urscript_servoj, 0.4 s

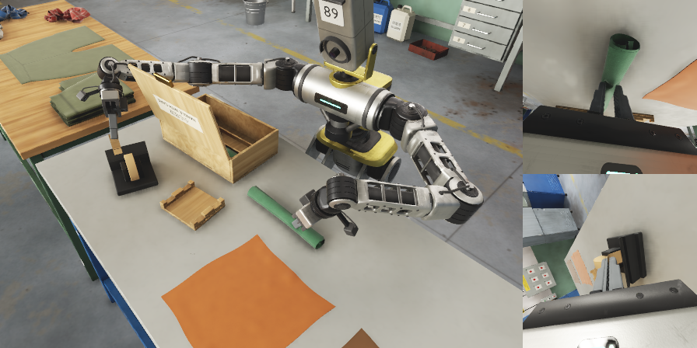R joints 89 50 -59 33 -70 87 13, 610 -427 123, 47 59 -66, -26 -62 -74, 1. L joints 81 52 -72 98 -70 83 -50, 447 154 40, -6 -50 -86, 99 -12 0, 16. Torso joints 229. Base. Camera 1009 524 780, -56 -51 -66, -67 74 0
servoj([1.5612, 0.8642, -1.0365, 0.5806, -1.2256, 1.5225, 0.2324]) # right
rq_move(252) # right
servoj([1.4222, 0.9048, -1.2480, 1.7155, -1.2223, 1.4503, -0.8776]) # left
rq_move(217) # left
set_torso([0.229])
set_base([0.000, 0.000, 0.0000])

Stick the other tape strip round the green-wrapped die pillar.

servoj([1.5544, 0.8557, -1.0220, 0.5888, -1.2043, 1.5087, 0.2503]) # right
rq_move(255) # right
servoj([1.4199, 0.9049, -1.2501, 1.7161, -1.2253, 1.4482, -0.8780]) # left
rq_move(219) # left
set_base([0.000, 0.000, 0.0001])
